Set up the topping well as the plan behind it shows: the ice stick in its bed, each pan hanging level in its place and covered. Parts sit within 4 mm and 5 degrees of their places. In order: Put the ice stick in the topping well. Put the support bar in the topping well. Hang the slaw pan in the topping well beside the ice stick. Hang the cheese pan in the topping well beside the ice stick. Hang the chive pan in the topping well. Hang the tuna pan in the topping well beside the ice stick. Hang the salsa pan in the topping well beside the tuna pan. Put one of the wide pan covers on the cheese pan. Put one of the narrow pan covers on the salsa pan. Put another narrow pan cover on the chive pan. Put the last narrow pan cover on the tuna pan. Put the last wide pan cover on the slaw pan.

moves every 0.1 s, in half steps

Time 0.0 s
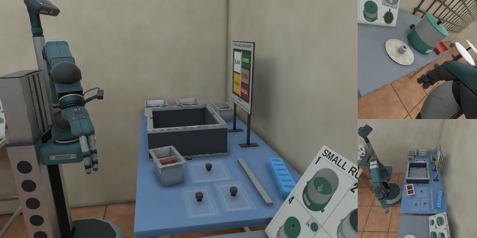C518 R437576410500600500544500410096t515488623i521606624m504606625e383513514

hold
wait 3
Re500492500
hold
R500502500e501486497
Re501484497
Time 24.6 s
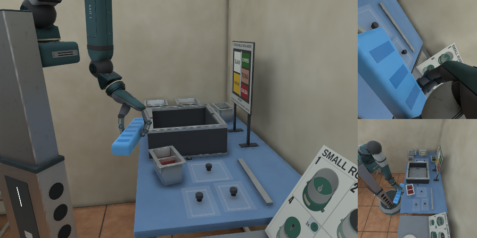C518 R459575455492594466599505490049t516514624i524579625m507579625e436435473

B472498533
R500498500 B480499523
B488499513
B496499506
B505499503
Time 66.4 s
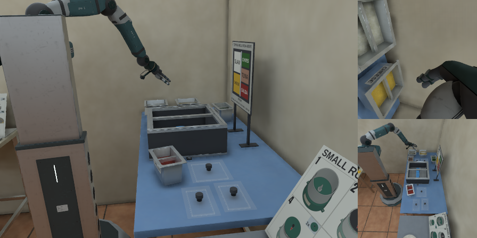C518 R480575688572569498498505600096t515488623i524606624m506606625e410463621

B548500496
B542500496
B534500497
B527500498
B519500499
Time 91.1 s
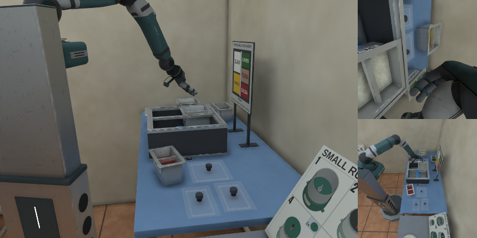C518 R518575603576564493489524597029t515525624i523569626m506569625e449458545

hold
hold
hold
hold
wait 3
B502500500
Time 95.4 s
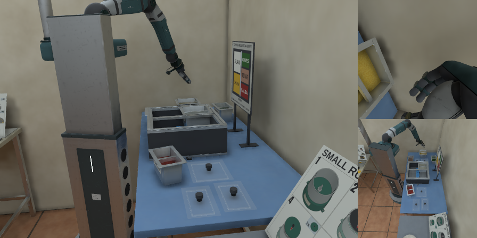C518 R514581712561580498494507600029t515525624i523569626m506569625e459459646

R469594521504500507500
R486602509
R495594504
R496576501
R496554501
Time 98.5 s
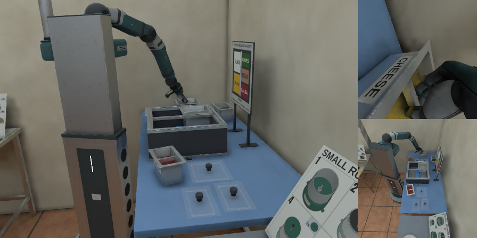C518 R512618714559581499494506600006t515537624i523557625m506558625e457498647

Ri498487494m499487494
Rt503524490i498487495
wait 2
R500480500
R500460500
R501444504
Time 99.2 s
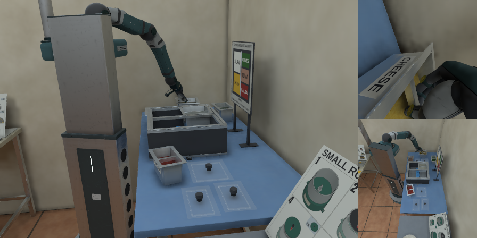C518 R511615714559581499494506600005t516537624i523557626m507557625e457494648

R500436500
R500428500
R500418500
R500404500
R500394500
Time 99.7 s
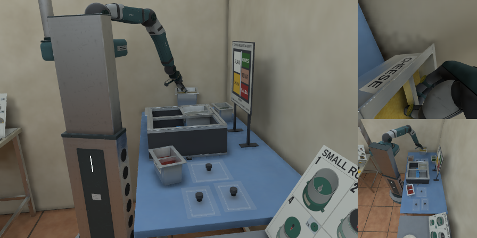C518 R511596714559581499493506600005t517536624i523557626m507557625e458474649

R496388493
R486396483
R466424467500498500500
R450458451
R452482450500498500500
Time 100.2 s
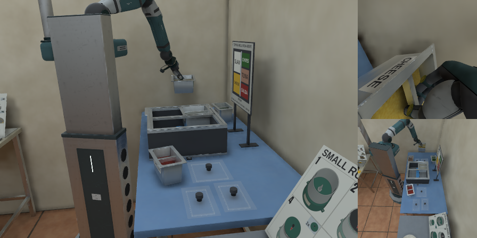C518 R504575708559581500492505600005t517536624i523557626m507557625e455451646

R465492463
R483496480
hold
Rt500524490m499489495
hold
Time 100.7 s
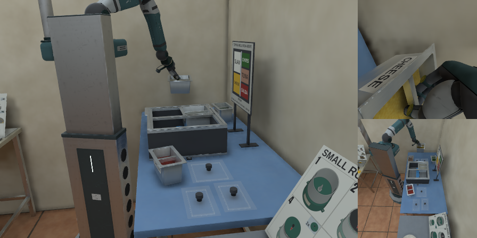C518 R500575703559581501492505600005t517536624i523557626m507557625e454448646

hold
B496500500
B488500501
R497494497 B478500503
R496492493500500500500 B469500504
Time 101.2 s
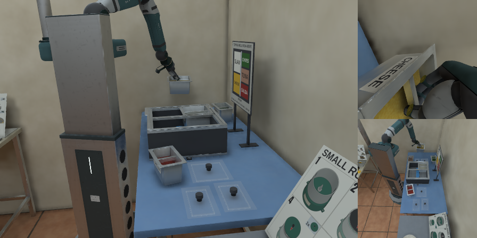C518 R498575699559581501492505599005t517536624i523557626m507557625e453448641

B462500505
B454500506
B447500507
B442500507
Rt499524490 B437499508
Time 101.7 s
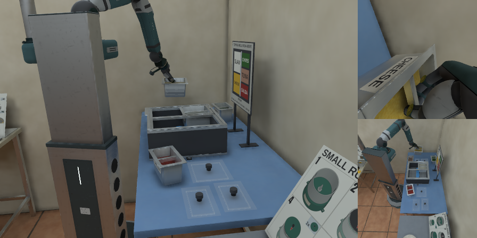C518 R490575676559581502490506599005t517536624i523557626m507557625e446447617

B433499509
B430499507
B429500507
B428500507
B430499509
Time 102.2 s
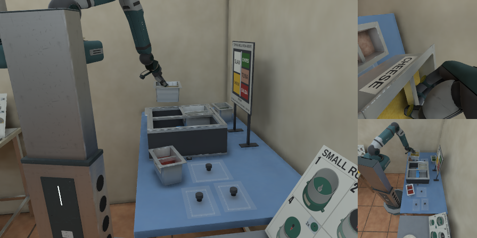C518 R479575642559581503487505599005t516536624i523557626m507557625e437447582

B431499509
B435499507
B439500505
B445500505
B451500506
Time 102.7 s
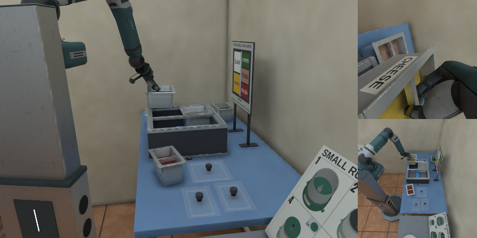C518 R470575611559581505484505599005t516536624i523557626m507557625e429447550

B458500506
B466500505
B475500503
B483500502
B492500501
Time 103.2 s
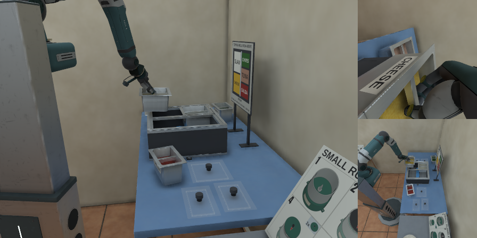C518 R466575595559581506482505598005t516536624i523557626m507557625e426447534

hold
hold
hold
hold
Rt498524490
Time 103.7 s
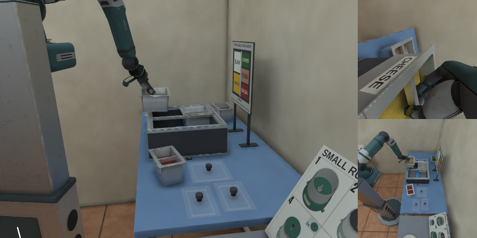C518 R465575595559581506482505598005t516536624i523557626m507557625e426447534

hold
hold
R513496502499500498500
R529496505499500496500
R543496509497502497500
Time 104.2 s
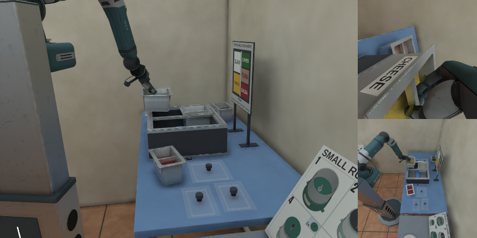C518 R469575596560580506482506598005t516536624i523557626m507557625e427448534

R548496512497502497500
R544494511498500494500
R533498506499500496500
R518514503
R504528501
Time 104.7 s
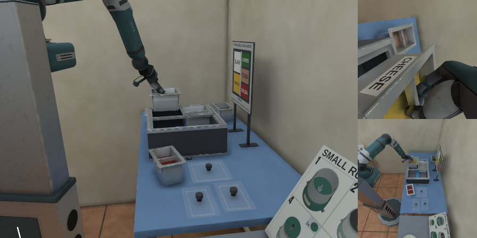C518 R479576598562579503484509598005t516537624i523557626m507557625e431453533

R497544499
R497550499
R497550499
R497546499
R497546499
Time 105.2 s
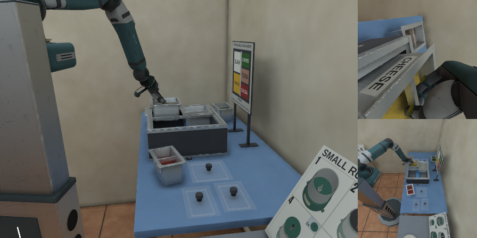C518 R479590598562579503484509598005t516536624i523557626m507557625e432465535

R498546501
R496542499
R496532499
R497516499
R498502501
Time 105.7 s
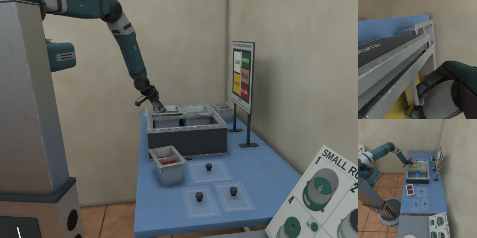C518 R478600598562578503484509598006t516537624i523557626m507557625e432475536

hold
hold
hold
hold
hold
R499494498
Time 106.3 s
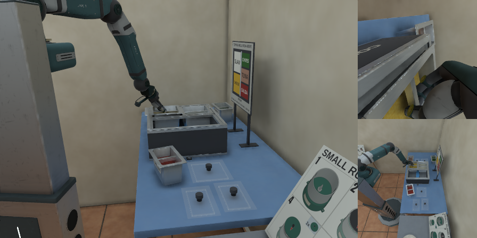C518 R478601599562578503484509598005t516537624i523557626m507557625e432475536

hold
hold
hold
R497500499501502502500
R497504499503504503500
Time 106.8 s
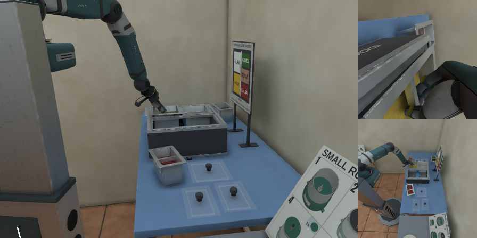C518 R478601598561579503485508598005t516537624i523557626m507557625e432475536

R497510499
R499512498
R499508498
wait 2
R498498501t500518493i499490496m499491496
Rt500506498i500497499m500497499
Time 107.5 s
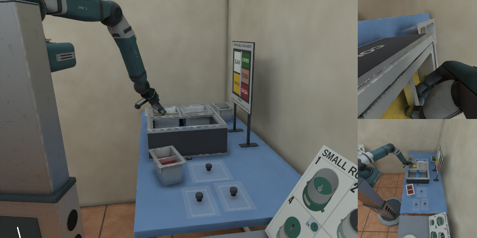C518 R478604598561579503485507599006t516536624i523557626m507557625e432478536

Rt500499500i500501500m500501500
Rt500497500i500504500m500503500
R499500498t499496500i500505500m500505500
Rt499491500i500510500m500510500
Ri500508500m500508500
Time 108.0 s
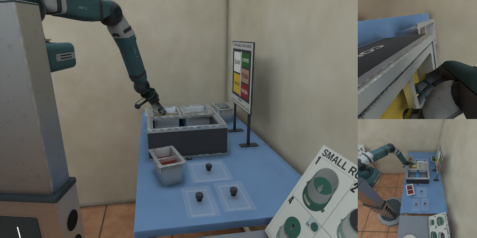C518 R478603598561579503485507599021t515529624i524565626m507565626e432478536

Rt500495500i500505500
hold
hold
R500498500
R500480500m500499500
R500456500t500498500i500502500m500501500
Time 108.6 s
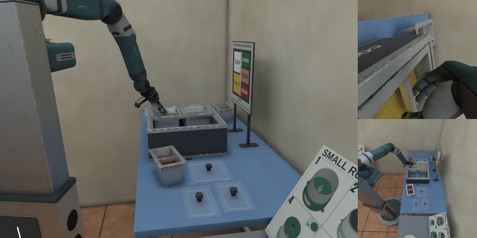C518 R478601598561579503485507599027t515526624i524568626m507568625e432477536

R500438500
R500426500
R500418500
R500414500
R501426497
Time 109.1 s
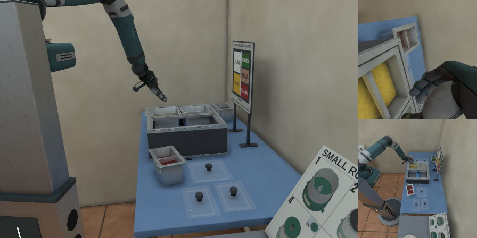C518 R478580599561579504485507599030t515524624i524569626m507569625e431458534

R502446499
R502472499
hold
hold
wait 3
R500502500
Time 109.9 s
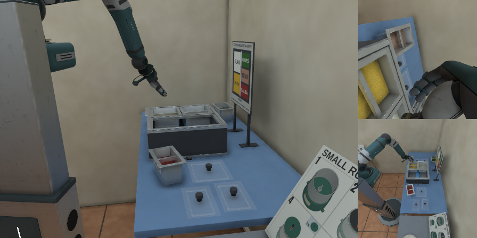C518 R478575598561579503485507599030t515524624i524569626m507569625e430452533

hold
hold
hold
B504500500
B515500500
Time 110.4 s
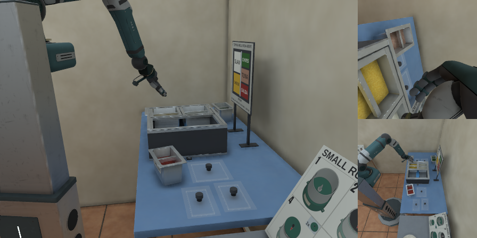C518 R478575599561579503485507599030t515524624i524569626m507569625e430452533

B525500500
B527500500
B517500500
B509500498
B510500494
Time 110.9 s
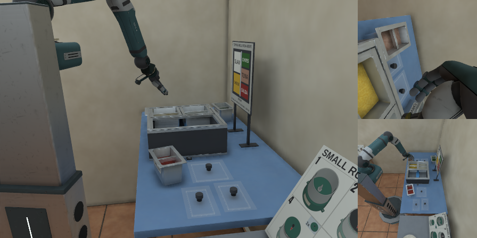C518 R480575608561579503486507599030t515524624i524569626m507569625e432452543

B520500488
B530500483
B540499477
R503500501 B548499472
R503498497 B554498469
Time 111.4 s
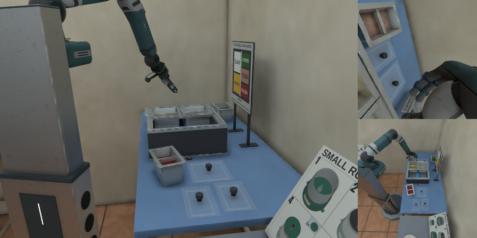C518 R494575620561579498493507600030t515524624i524569626m507569625e440452557

B560498467
B565498464
B568498463
R502500499 B569497461
B570497461
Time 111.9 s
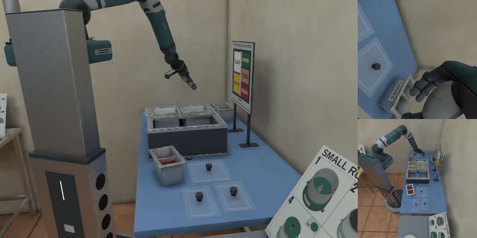C518 R523575638560579489508507599030t515524624i524569626m507569625e460452582

B568498463
B566498464
B562498465
B557498468
B549498473
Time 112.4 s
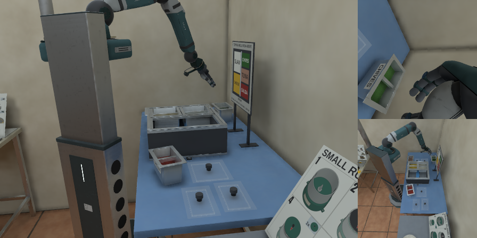C518 R551575652558579482520508598030t515524624i524569626m507569625e482452605

B541499477
B533499483
R496498499 B524499488
B513500493
hold
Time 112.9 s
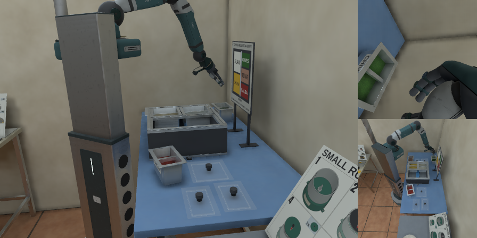C518 R563575657557579479525508597030t515524624i524569626m507569625e493452615

hold
hold
hold
hold
hold
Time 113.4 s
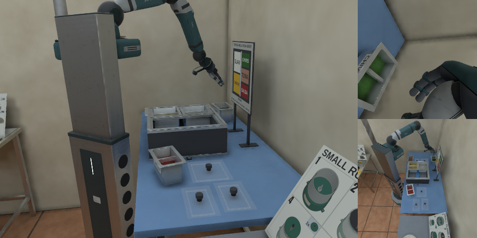C518 R562575656557579479525507597030t515524624i524569626m507569625e493452615

hold
R504500513496496499500
R509500529491490499500
R514504544485484500500
R515510554483480499500
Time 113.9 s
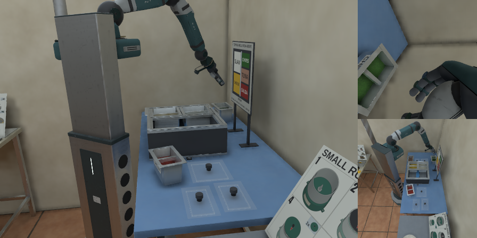C518 R565575663559578478516515598030t515524624i524569626m507569625e492454616

R517532560481476500500
R514558556483478499500
R508580537491486499500
R501592516497494499500
R497592505
